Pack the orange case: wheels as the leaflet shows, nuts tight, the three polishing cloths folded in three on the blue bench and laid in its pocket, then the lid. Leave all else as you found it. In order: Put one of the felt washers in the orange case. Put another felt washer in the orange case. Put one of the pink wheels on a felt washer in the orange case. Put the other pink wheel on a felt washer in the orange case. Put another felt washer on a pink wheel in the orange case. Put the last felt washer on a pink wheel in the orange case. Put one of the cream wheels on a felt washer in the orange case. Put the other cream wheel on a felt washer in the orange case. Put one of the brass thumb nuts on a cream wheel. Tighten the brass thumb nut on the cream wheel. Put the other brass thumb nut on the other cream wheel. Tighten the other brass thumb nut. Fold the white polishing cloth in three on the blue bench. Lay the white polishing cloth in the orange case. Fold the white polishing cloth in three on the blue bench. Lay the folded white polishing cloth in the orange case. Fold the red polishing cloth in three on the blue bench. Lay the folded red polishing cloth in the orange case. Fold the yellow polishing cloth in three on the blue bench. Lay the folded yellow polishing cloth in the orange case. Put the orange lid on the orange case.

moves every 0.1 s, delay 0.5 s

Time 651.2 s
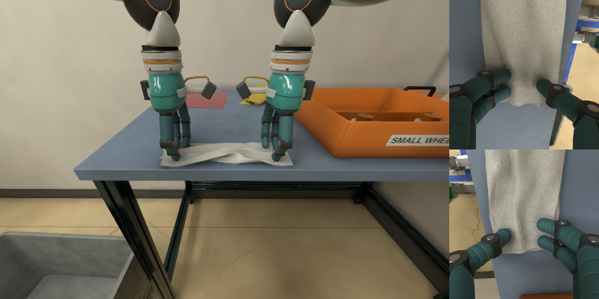C532 R526548322500600501500499600029t500477645i512523646m488523646e587467284 L476547323500600501500501400029t500523645i512477647m488477647e427447285 E500532

R500502496 L500502496
R500502498 L500502497t500501500
Lm500501500
L500501500
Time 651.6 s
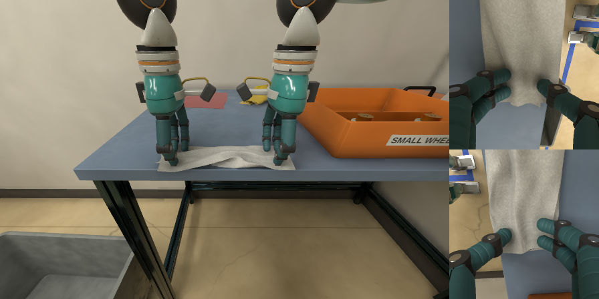C532 R526548319500600501500499600029t500477646i512523646m488523647e589466284 L476547319500600501500501400030t500524645i512477647m488477647e426445285 E500532

hold
L500501500
Rm500500499
hold
